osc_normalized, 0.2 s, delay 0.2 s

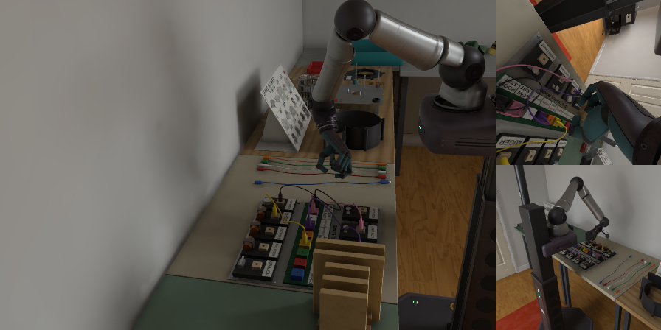R 403 81 178, 32 53 -78, -94 24 -23, 13, tips 18 28 106, 18 67 107, 6 44 74, -10 40 67, -21 39 59. Base. Camera 279 1360 885, 25 -85 -46, -97 -25 -6

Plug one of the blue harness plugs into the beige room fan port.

[0.243, -0.291, 0.024, -0.124, -0.104, 0.425, 0.73, 0.000, 0.000, 0.000, 0.000, 0.000, 0.000, 0.000, 0.000, 0.000, 0.000, 0.000, 0.000, 0.000, 0.000, 0.000, 0.000, 0.000, 0.000]
